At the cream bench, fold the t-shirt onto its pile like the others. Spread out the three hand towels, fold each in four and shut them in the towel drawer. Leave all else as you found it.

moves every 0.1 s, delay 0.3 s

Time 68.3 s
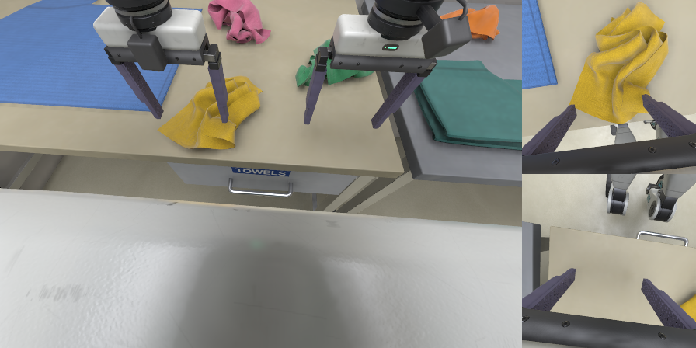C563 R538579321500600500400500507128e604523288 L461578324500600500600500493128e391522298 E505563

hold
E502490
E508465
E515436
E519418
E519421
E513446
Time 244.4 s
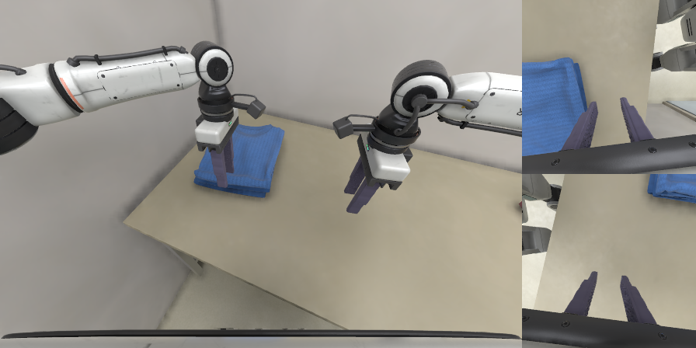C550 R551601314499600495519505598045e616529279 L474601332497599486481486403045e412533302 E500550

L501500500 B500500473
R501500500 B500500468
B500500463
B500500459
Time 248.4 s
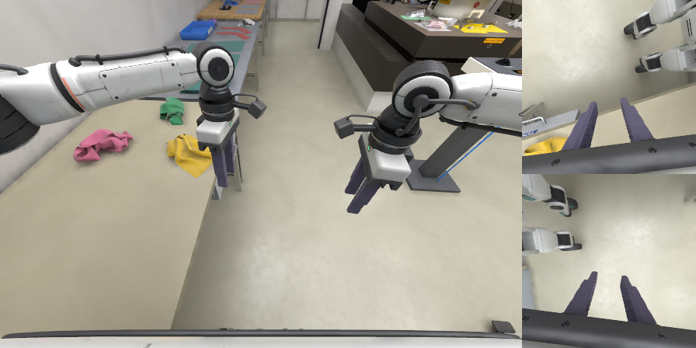C550 R551601314499600495519505598045e615529281 L474601332497599486481486403045e411533301 E500550

B500500485
R499500500500499500500 L499500500 B500500489
hold
B503500499
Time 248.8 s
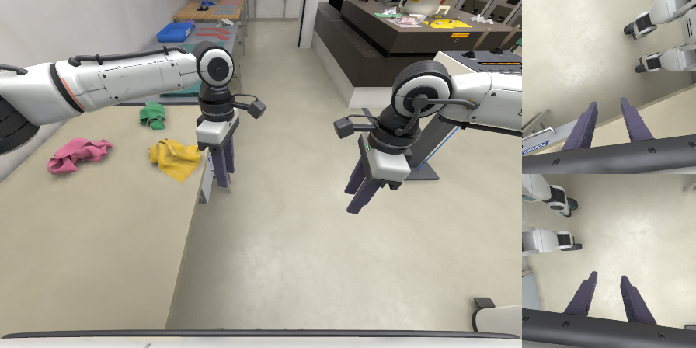C550 R551601314499600495519505598045e616529279 L474601332497599486481486403045e412533302 E500550

B511500500
B522500500
B533500501
B542500501
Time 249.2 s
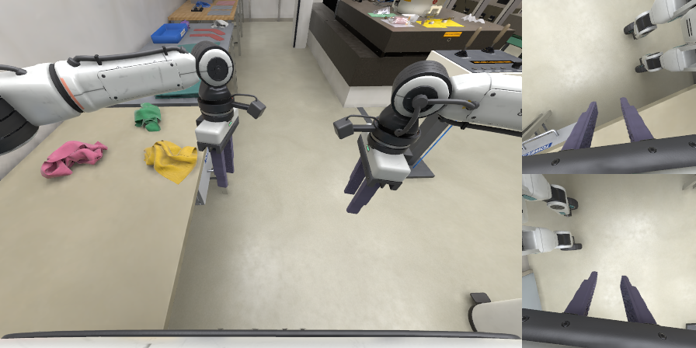C550 R551601314499600495519505598045e616530279 L474601332497599487481487403045e412533301 E500550

B549500500
B555500500
B560500500
B564500501
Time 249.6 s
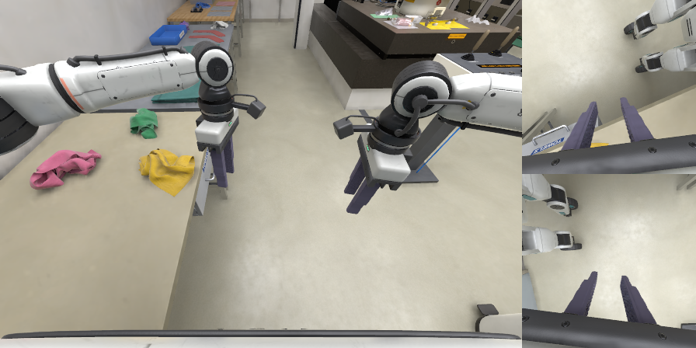C550 R551601314499600495519505598045e616530276 L474601332497599487481486403045e412533299 E500550

B566500501
B566500500
B563500500
B560500501
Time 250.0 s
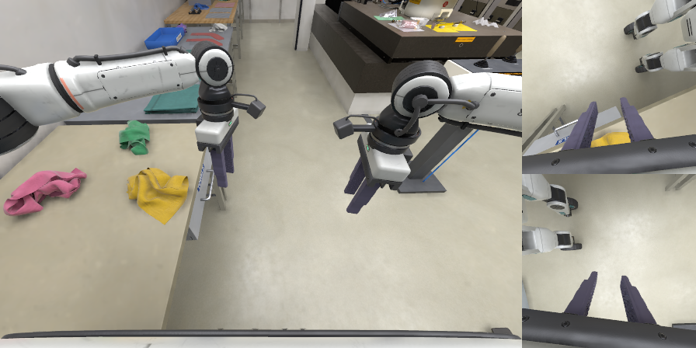C550 R551601314499600495519505598045e616529279 L474601332497599486481486403045e412533302 E500550

B555500501
B549500500
B542500500
B533500500
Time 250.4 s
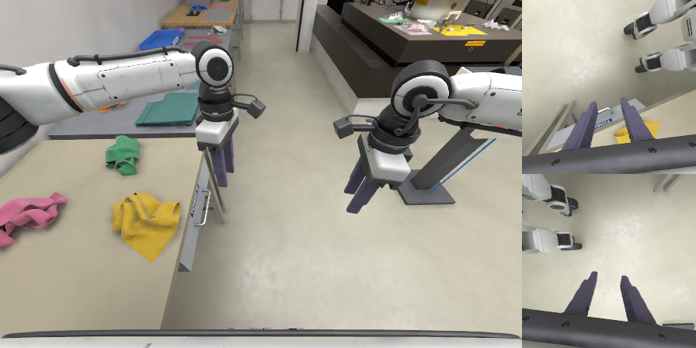C550 R551601314499600495519505598045e616529279 L474601332497599486481486403045e412533301 E500550

B523500500
B513500500
hold
hold
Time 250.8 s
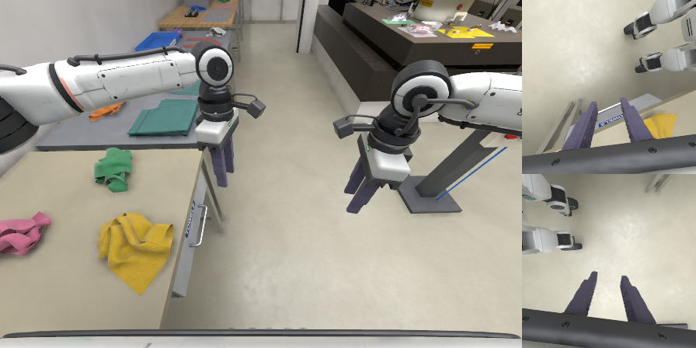C550 R551601314499600495519505598045e616529279 L474601332497599486481486403045e412533301 E500550

B500500500
B501500504
B501500511
B501500521
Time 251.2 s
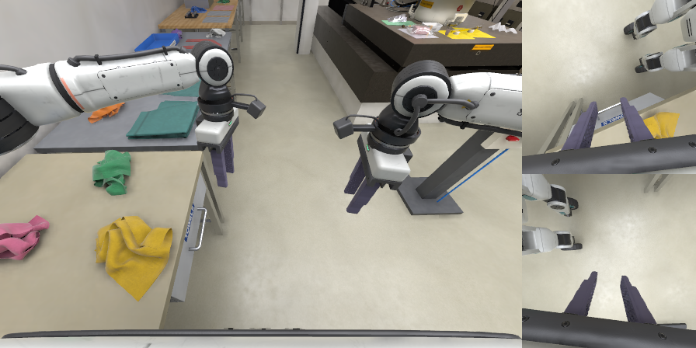C550 R551601314499600495519505598045e616530280 L474601332497599486481486403045e412533302 E500550

B500500531
L499500500 B500500540
R499500501 B500500548
L499500500 B500500555
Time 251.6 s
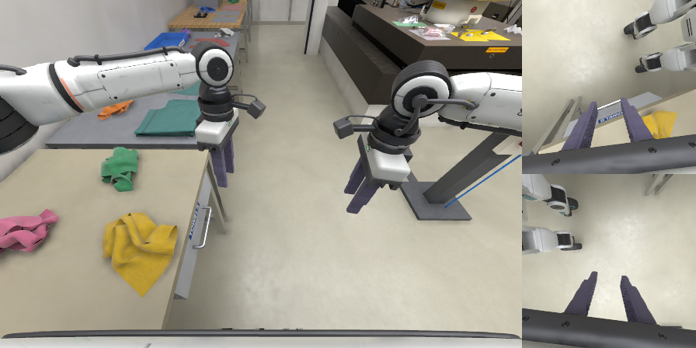C550 R551601314499600495519505598045e617529277 L474601332497599486481486403045e413533303 E500550

R499500500 B500500561
B500500567
B500500571
B500500575
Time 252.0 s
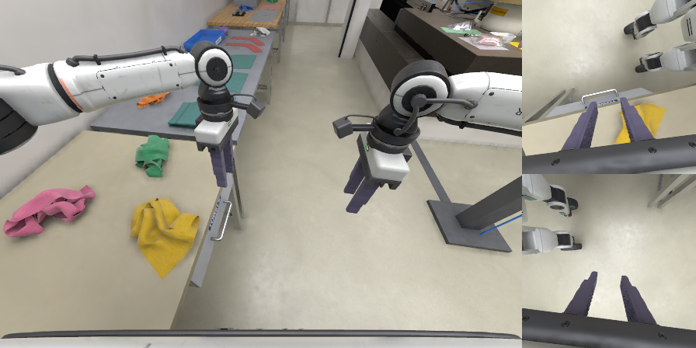C550 R551601314499600495519505598045e617529276 L473601332497599487481486403045e414533304 E500550

B500500577
L499500500 B500500578
B500500578
B500500577
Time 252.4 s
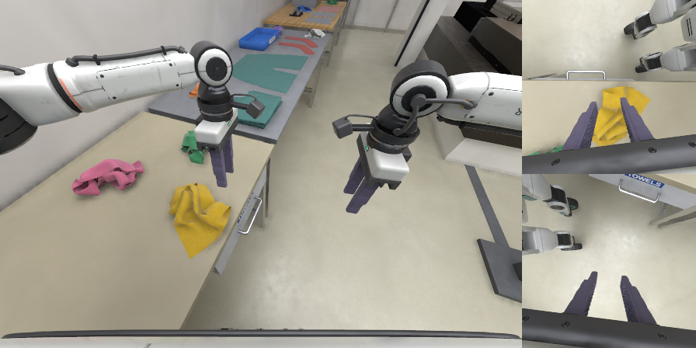C550 R550601314499600495519505598045e617529276 L473601332497599487481486403045e414533304 E500550

B500500575
B500500572
B500500567
B500500561
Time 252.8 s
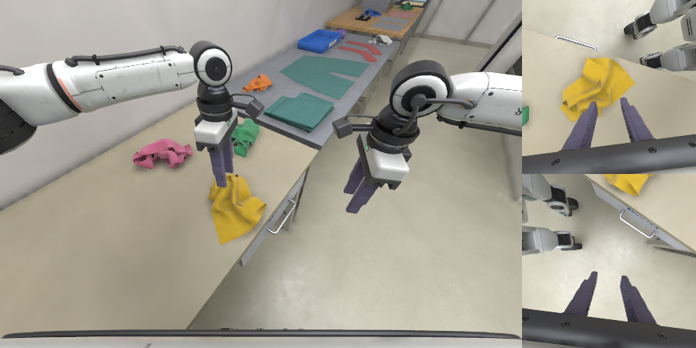C550 R551601314499600495519505598045e616529279 L473601332497599486481486403045e411533301 E500550

B500500554
L501500500 B500500546
B500500538
B500500530
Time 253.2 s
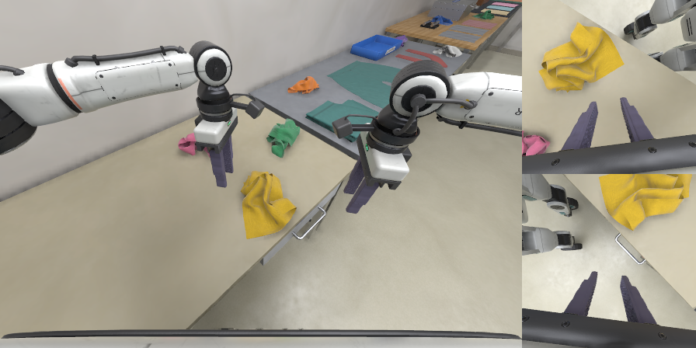C550 R551601314499600495519505598045e617529277 L473601332498599486481486403045e413533303 E500550

B500500521
R501500500 L501500500 B500500511
R501500499
R501500499
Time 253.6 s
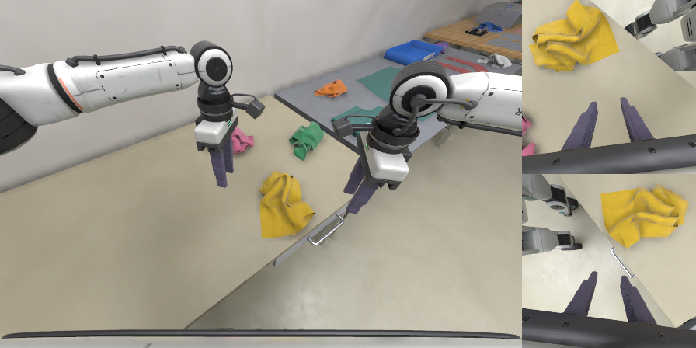C550 R551601314499600495519505598045e616529280 L473601332497599486481486403045e412533301 E500550

hold
L500500500
hold
hold
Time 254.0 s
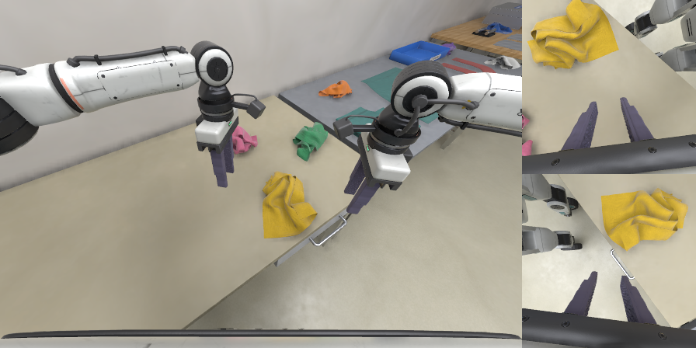C550 R551601314499600495519505598045e616529279 L474601332497599486481486403045e412533302 E500550

L511510493501497500500
L522520486503495500497
L526524484504495500500
L525524485504494499500
L524525485503494499500
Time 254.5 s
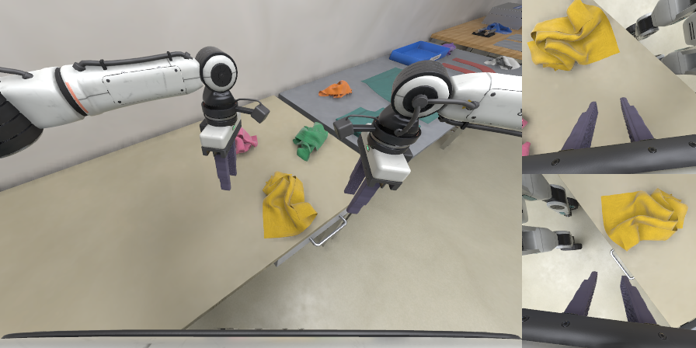C550 R551601314499600495519505598045e616529279 L480607328498599489486489402045e414535302 E500550

L523526486503494499497
L522527486503494499500
L521527487503494499500e514511502
L520527488503495499500
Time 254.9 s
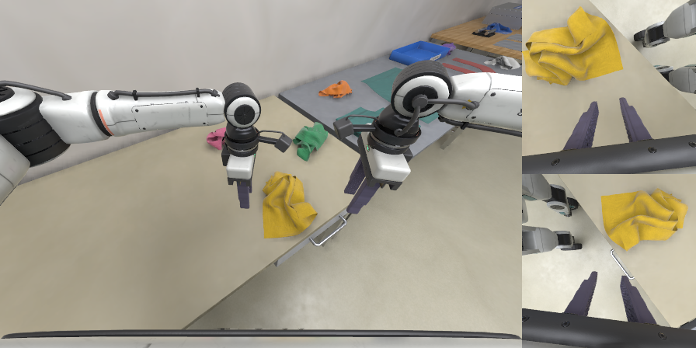C550 R551601314499600495519505598045e616529279 L489617323499600494494494400040e419541304 E500550

L519529489503496500500
L519531490502497500500
L517529491502497500500
L509517494
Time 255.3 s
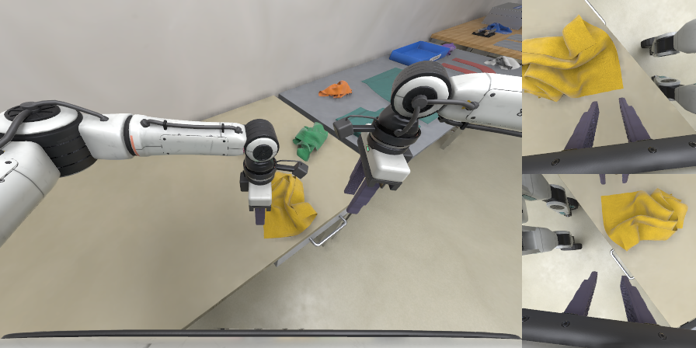C550 R551601314499600495519505598045e616530279 L499631316499600499502499400040e426547304 E500550

L503505499
L500500500500500499500
hold
hold
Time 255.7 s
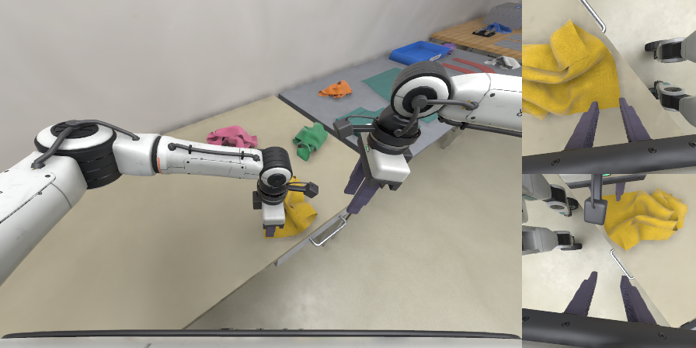C550 R551601314499600495519505598045e616530279 L503638315499600500505500400040e431552304 E500550

L498505502
L497511502
L497512502
L499509501
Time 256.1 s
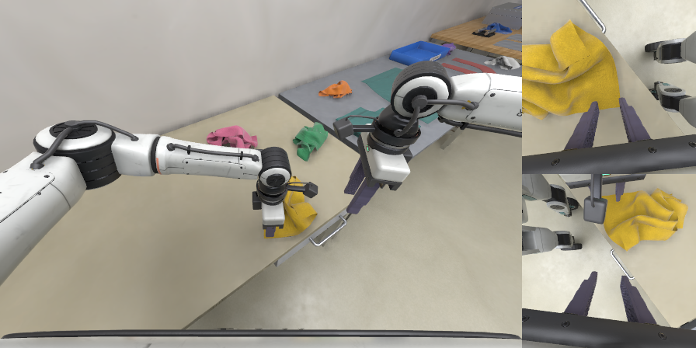C550 R551601314499600495519505598045e616530279 L503638315500600500505500400040e431553304 E500550

L500507500
L500506500
hold
L500501500500500500497
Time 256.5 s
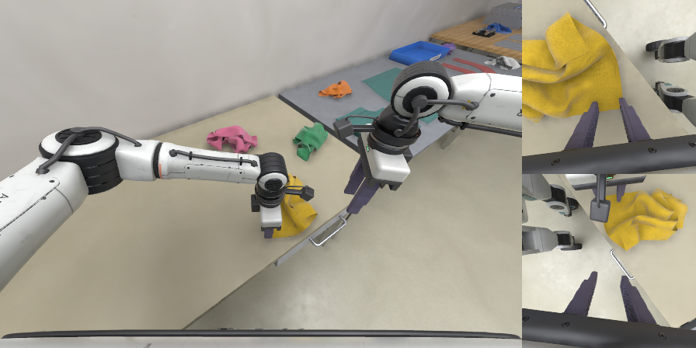C550 R551601314499600495519505598045e616530279 L502643315500600500505500400040e431555303 E500550

hold
hold
hold
hold
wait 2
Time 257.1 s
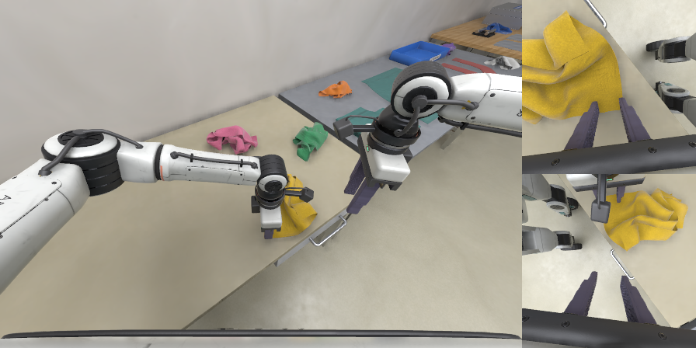C550 R551601314499600495519505598045e616530279 L502643315500600500505500400037e431555303 E500550

L499501501500500500492
L499501502500500500490
L500501503500500500494
L500501504500500500490
L500501503
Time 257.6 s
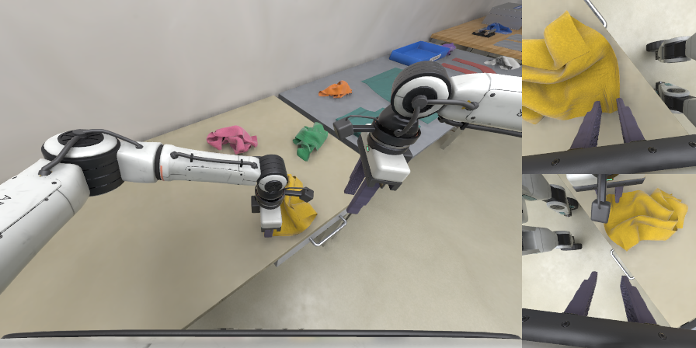C550 R551601314499600495519505598045e616530279 L502643316500600500505500400027e431555303 E500550

L499501503500500500493
L499501503
L499501503500500500497
L500501504
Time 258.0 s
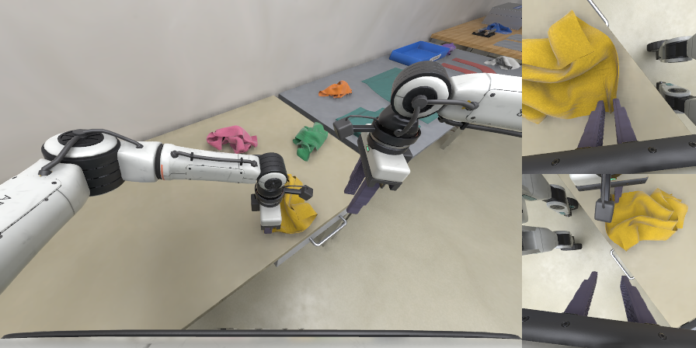C550 R551601314499600495519505598045e616530279 L502643317500600500505500400010e431555303 E500550

L500501504500500501495
L500501503
L499501503500500500500
hold
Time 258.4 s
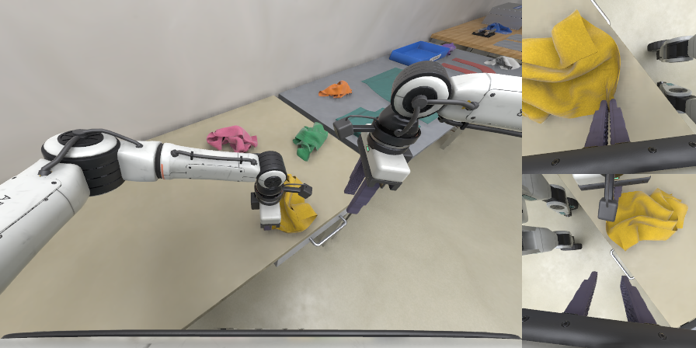C550 R551601314499600495519505598045e616530279 L502643318500600500504500400003e431555303 E500550

hold
L500501500
hold
L500499500e500496501
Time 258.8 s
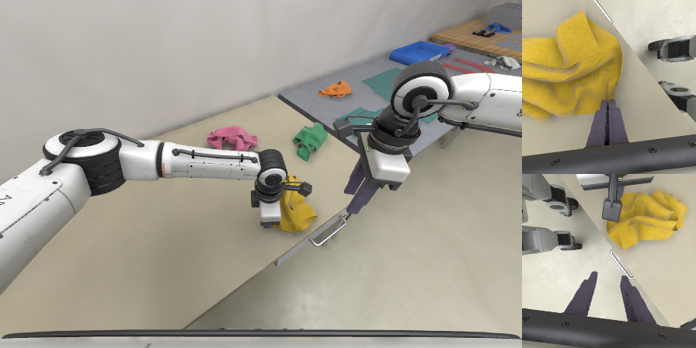C550 R551601314499600495519505598045e616530279 L502643319500600500504500400003e431555303 E500550

L498485501e498487503
L496469501
L494461501
L492462501
L491463502
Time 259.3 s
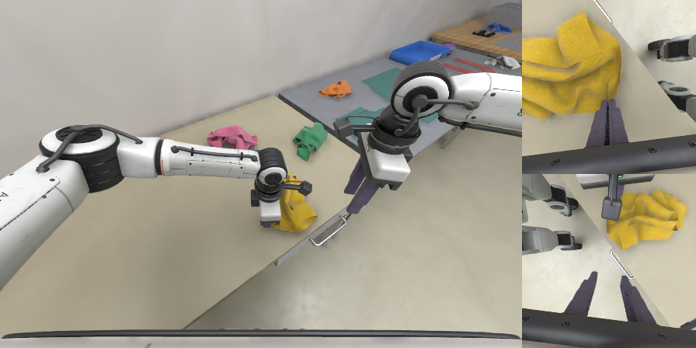C550 R551601314499600495519505598045e616529279 L501636319500600500504500400002e429550304 E500550

L490463502
L489463502
L489463502
Re500501500 L488464502e489478498
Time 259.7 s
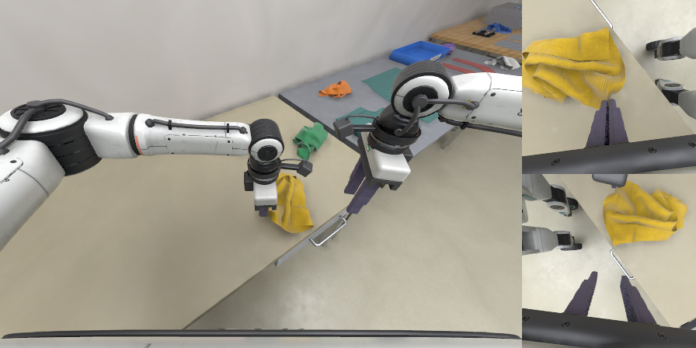C550 R551601314499600495519505598045e616529279 L498621320500600500504500400002e424542305 E500550

L488464501
L488463501
L488463501
L489464501501500500500
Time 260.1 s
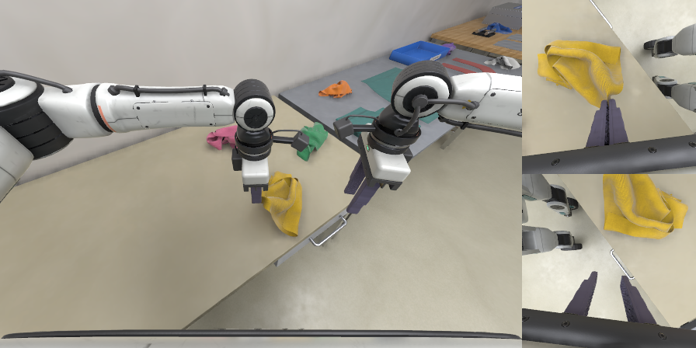C550 R551601314499600495519505598045e616530279 L492603321500600500504500400002e418533304 E500550

L489464501503500501500
L489463500504500501500
L490463500504500500500e491479493
L489464500503500500500e492478492
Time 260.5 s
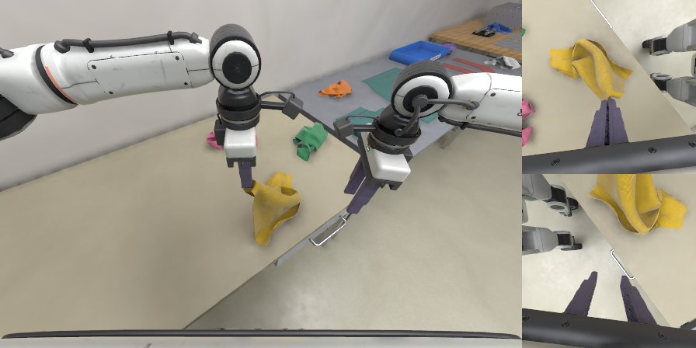C550 R551601314499600495519505598045e616530279 L487588321500600502504502400002e414525301 E500550

L489463499503500501500
L489463500504500501500
L490463500504500500500
L489464499503500500500e493474487
